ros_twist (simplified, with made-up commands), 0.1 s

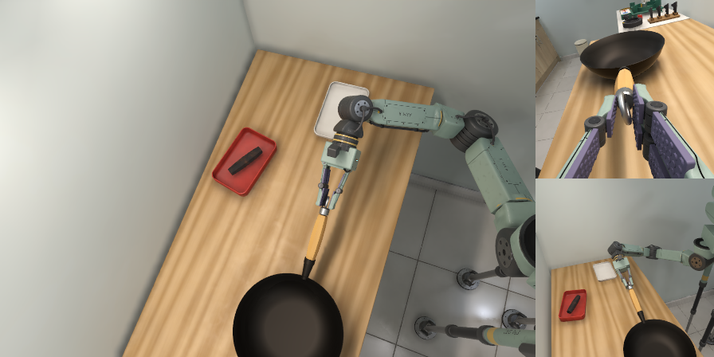R 645 199 143, -37 86 -35, 93 32 -20, 18. Base. Camera 458 408 1117, 33 -14 -93, -71 -68 -15

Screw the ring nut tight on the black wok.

twist: {linear: {x: 0.000, y: 0.000, z: 0.000}, angular: {x: 0.10, y: -0.20, z: 0.08}}
gripper: {position: 0.000}
cmd_vel: {linear: {x: 0.000, y: 0.000}, angular: {z: 0.00}}
